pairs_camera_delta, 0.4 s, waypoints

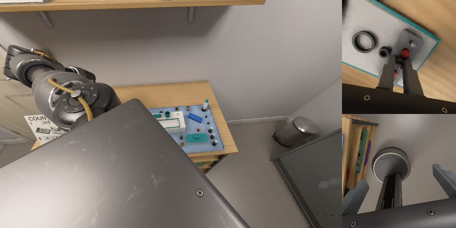R 409 210 267, 0 59 81, 62 63 -46, 110. L -459 -25 865, 0 59 81, 93 -31 22, 15. Base. Head 52 54. Camera 732, 0 -59 -81

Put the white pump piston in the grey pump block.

R: position x=+0 y=+0 z=+0 | L: position x=+0 y=+0 z=+0 rotation rx=+0.1 ry=+0.0 rz=+0.0 grip=+12 | base forward=+0 left=+0 turn_left=+0.0 | head pan=-0.1 tilt=+0.0
